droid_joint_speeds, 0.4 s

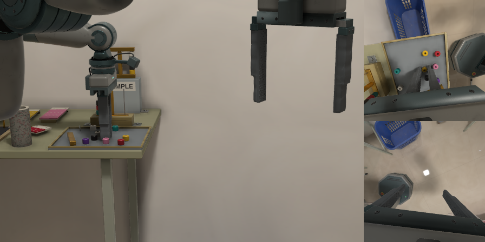R joints -3 108 4 130 -75 80 -140, 389 -460 1036, 0 0 -100, 0 -100 0, 128. L joints 77 37 -91 93 79 -82 -1, 635 216 820, 0 0 -100, -84 -55 0, 20. Torso joints 703. Camera -477 -885 1244, 77 59 -25, 60 -80 -2

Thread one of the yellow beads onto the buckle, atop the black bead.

[0.00, 0.00, 0.00, 0.00, 0.00, 0.00, 0.00, 0.00, 0.03, 0.02, 0.02, 0.02, 0.03, -0.02, -0.01, 0.92, 0.000]
